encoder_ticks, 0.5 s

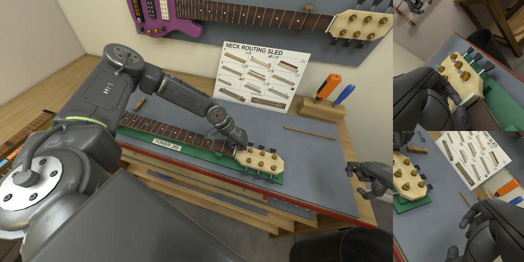R joints 51 70 -55 119 71 -57 12, 484 -241 181, 0 0 -100, 82 57 0, 18, tips 14 18 91, 14 60 91, 6 36 62, -8 34 56, -18 32 50. L joints 91 42 -123 102 110 -20 -39, 478 88 74, 5 -6 -100, -22 97 -7, 0, tips 15 -30 91, 16 -44 92, 6 -38 53, -8 -36 47, -18 -35 43. Torso joints 854. Base. Head 33 52. Camera 117 41 616, 51 34 -79, 55 -84 0
2628,2842,1420,3397,2856,1396,2181,18,14,18,91,14,60,91,6,36,62,-8,34,56,-18,32,50,3080,2530,651,3207,3300,1823,1608,0,15,-30,91,16,-44,92,6,-38,53,-8,-36,47,-18,-35,43,854,0,0,2048,2428,2641

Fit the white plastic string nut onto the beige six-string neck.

2628,2841,1420,3396,2856,1395,2180,18,14,18,91,14,60,91,6,36,62,-8,34,55,-18,32,50,3071,2527,652,3201,3297,1827,1606,0,15,-35,89,17,-38,88,6,-38,53,-8,-35,47,-18,-35,43,854,0,0,2048,2427,2640
